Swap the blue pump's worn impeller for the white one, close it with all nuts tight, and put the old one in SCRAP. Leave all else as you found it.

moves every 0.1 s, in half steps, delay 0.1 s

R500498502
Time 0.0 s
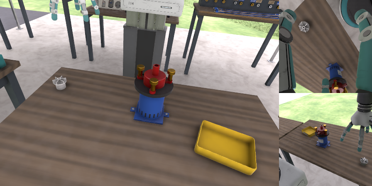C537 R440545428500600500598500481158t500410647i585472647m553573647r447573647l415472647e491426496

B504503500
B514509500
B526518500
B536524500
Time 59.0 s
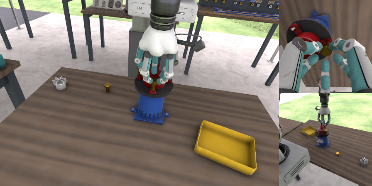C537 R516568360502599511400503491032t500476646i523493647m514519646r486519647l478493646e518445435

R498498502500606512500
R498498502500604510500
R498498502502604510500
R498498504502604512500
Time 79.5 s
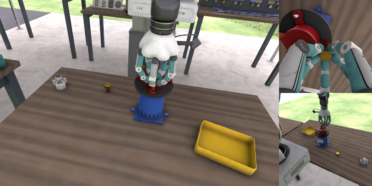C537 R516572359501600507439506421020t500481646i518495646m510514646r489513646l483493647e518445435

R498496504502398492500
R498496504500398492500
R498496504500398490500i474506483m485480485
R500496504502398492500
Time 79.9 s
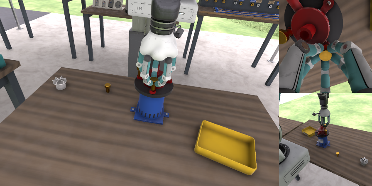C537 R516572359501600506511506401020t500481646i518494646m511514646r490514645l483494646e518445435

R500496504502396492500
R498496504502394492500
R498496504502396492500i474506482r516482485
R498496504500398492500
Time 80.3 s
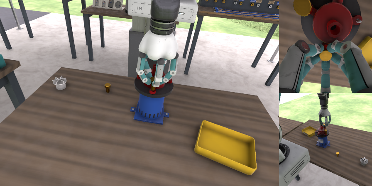C537 R516572359501600507572504431020t500481646i518493647m512514646r490514645l484495646e518445435

R498496504500398492500i473507482m483480484l524509484
R498496504502398494500
R498496504502398494500
R498496504500398492500l524507484
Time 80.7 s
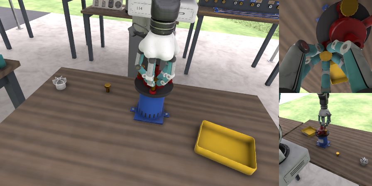C537 R516572359501600507600499500020t500481646i518493647m512514646r491514645l484495646e518445435

R498496504500398492500
R498496504500398492500
R498496504500398492500
R496496504500398494500i473508481m482480483r514481485
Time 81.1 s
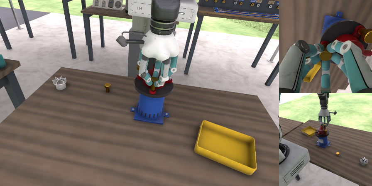C537 R517572359501600507572494569020t500481646i518493647m512514647r491515646l484495646e518445435

R496496504500410494500
R498496504500450496500
R498496502500484498500
hold
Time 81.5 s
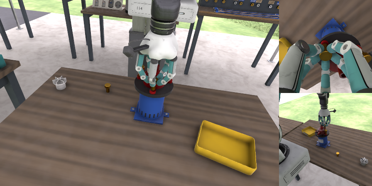C537 R516572359501600507528493596020t500482646i518494646m511515647r490514646l483495646e518445435

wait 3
R498494504r516481484l524506484
hold
hold
R496492502t500512494i482505489m488486490r511487491l517504491
R496488502500502500500t500503499i495501498m497497498r503497498l504501498
R498478504500512500500t500499500i501500500m501500500r500500499l500500499
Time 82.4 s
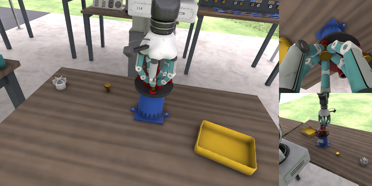C537 R516571359501600507528493596021t500481646i518494646m511515647r490515646l483494646e518445435

R498468502498526502500r500500499l500500499
R498474502498558504500t500500499i501500499m500501499r500500499l500500499
R498492504500588506500t500497500i503499500m502504500r498503501l497499501
R498502502502602506500t500496500i504499500r497504501l495498501
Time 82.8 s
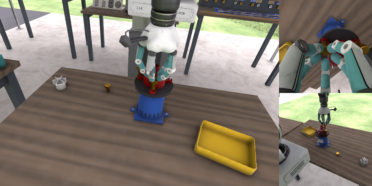C537 R516567360501600506550494587022t500480646i518494646m512515647r489515646l483494646e518443437

R500502502502606506500
R498498502502606508500m501502500l497499500
R498498502502604508500
R498498502500604506500r499501500
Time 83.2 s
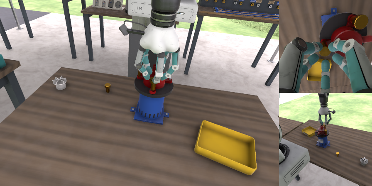C537 R516567360501600507596497526030t500477646i522493646m514519647r487519647l478493647e518443437

R498498502500604506500
R498498502500604508500
R500498502500606508500
R500498502500606506500
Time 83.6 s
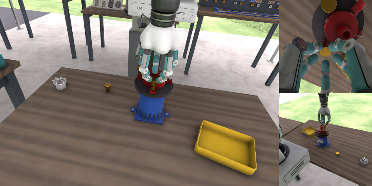C537 R516567359501600507581503442032t500476646i522493646m514519647r486519647l477492646e518443437

R498498504500604506500
R496502504502590506500
R498512502500560504500
R498518502500530502500
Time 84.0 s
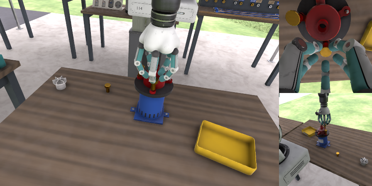C537 R516568360501600507524507403032t500476646i522493646m514519647r486519647l477492646e518444436

R500514502500510500500
R498506502
hold
hold
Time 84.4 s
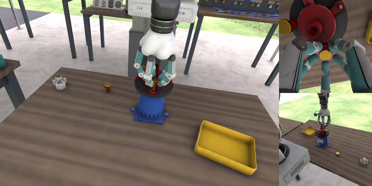C537 R516571359501600507516507401032t500476646i522493646m514519647r486519647l477492646e518445435

hold
hold
hold
R500500502
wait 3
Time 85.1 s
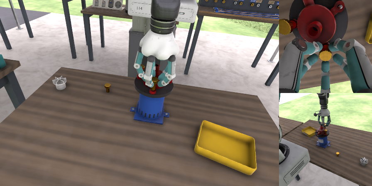C537 R516571359501600507516507402032t500476646i522493646m514519647r486519647l477492646e518445435

Rt500502500i498500500m498498500r502497500l502501500
R498498504500498500500t500504500i496501500m497496500r503496500l504502500
R498498502500496500500m497496500r503496500
R498498502500494500500t500504500i496501500m497496500r503496500l505501500
R498498502500488498500t500500501i496501500m499499499r501499499l505501500
R498498502500474498500t500503499i496501498m496495497r503495497l505501498
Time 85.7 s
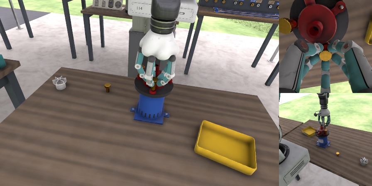C537 R516571359501600507520507402024t500480647i519494647m512516647r488516647l481494647e518445435

R498500502500444496500t500510494i486504492m491487491r510487491l514505491
R498498504498414494500t500517490i477507485m486479485r515480485l522509485
R498496504498400492500t500518489i475507483m485478483r517479483l524510483
R498494504500396492500l523510484
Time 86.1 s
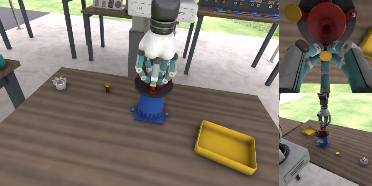C537 R516571359501600507556505417021t500481646i518495646m511515646r488514646l483494646e518445435

R498494504500396492500
R500492504498396492500r517480484
R500492504498396494500i475505484r517481484
R498492504500396494500
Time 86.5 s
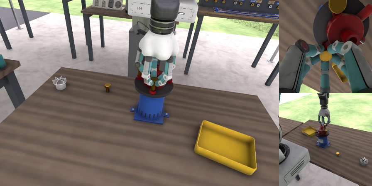C537 R516571359501600507598500481021t500482645i518496646m511515646r488514646l483494646e518445435

R498492504500398492500
R498492504500398492500
R498492504500396492500
R500494504500396492500t500516491r518481484l522510485
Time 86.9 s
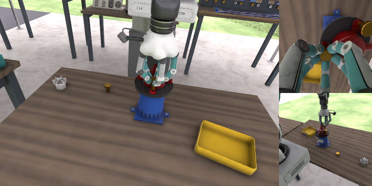C537 R516571359501600506578496563021t500482645i518495646m511515646r489514646l483494645e518444435

R500498504500400492500
R500498504500432494500
R500498506500472498500
hold
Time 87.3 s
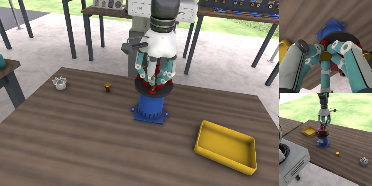C537 R516570359501600506529494596021t500482645i518495646m512515646r490515646l483495645e518444436

hold
R498492504
R498486504
R500480504
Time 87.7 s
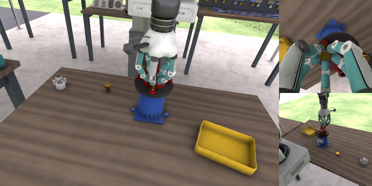C537 R516570359501600506527494596021t500482645i517494646m512515646r490515646l483495645e518444436

R500476506
R498464504
R494454504
R480444511
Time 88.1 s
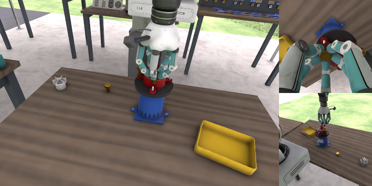C537 R516565360501600506528494596021t500482645i517494646m512514646r490515646l483496645e518442438

R463442521502504500500i475508483m482480483r515479483l522507485
R439458536500524500500
R422480545500548502500
R416494551500578506500
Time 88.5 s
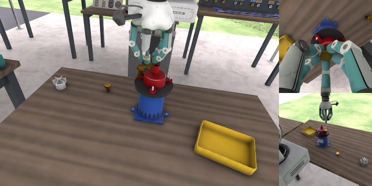C537 R507554365501600506540494592021t500482645i517494646m512514646r490515646l483496645e514435447

R416498549498600508500
R416498551498608506500m482480483l523506485
R416500551498610506500
R418512549500612506500
